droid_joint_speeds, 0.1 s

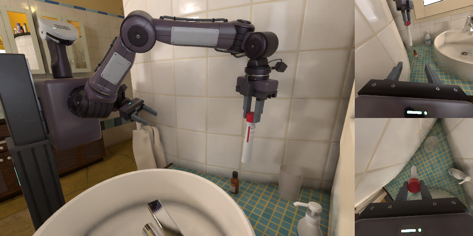R joints -14 140 -31 63 -58 71 102, 371 -670 299, 12 9 -99, -38 -92 -13, 30. L joints 71 1 -76 123 -41 -46 -101, 264 -286 260, 25 -91 -34, -94 -14 -32, 60. Torso joints 546. Camera -176 -854 451, 71 65 -27, 67 -74 -4

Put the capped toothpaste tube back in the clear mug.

[-1.13, -0.18, 0.05, -1.27, 0.71, 0.51, 0.02, 0.79, 0.00, 0.00, 0.00, 0.00, 0.00, 0.00, 0.00, 0.45, 0.000]
